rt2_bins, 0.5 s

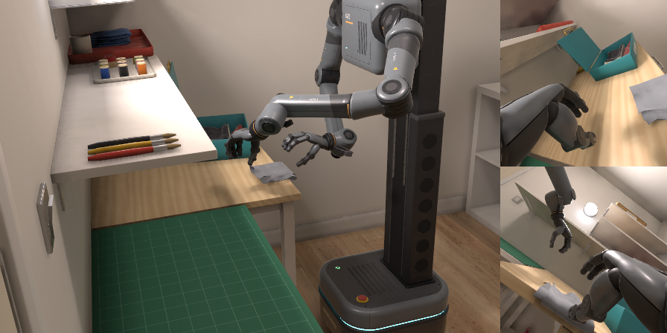R 361 -14 839, 84 8 -53, 53 5 85, 64, tips 16 7 123, 27 87 124, 6 87 124, -16 87 121. L 582 125 918, 12 -23 -97, -48 84 -26, 40, tips 17 -18 124, 26 -75 125, 6 -75 124, -15 -76 121. Base. Camera 979 1785 1581, -22 -90 -38, -96 27 -6

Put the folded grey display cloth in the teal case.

0 128 128 102 128 127 123 84 128 128 128 128 128 128 128 128 128 128 128 128 128 128 128 128 128 128 148 128 128 128 128 128 128 128 128 128 128 128 128 128 128 128
